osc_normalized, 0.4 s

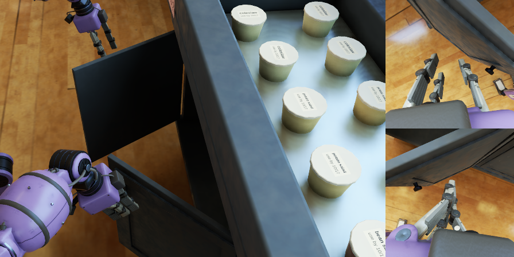R 605 -249 641, 40 6 -91, 13 -99 -1, 0. L 591 454 625, 30 -9 -95, -23 -97 1, 45. Camera 612 -842 1597, 17 66 -74, 98 -19 6

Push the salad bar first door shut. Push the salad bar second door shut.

[0.122, 0.046, -0.322, 0.027, -0.217, 0.062, 1.00, 0.140, -0.194, -0.278, -0.012, -0.130, -0.059, 1.00]
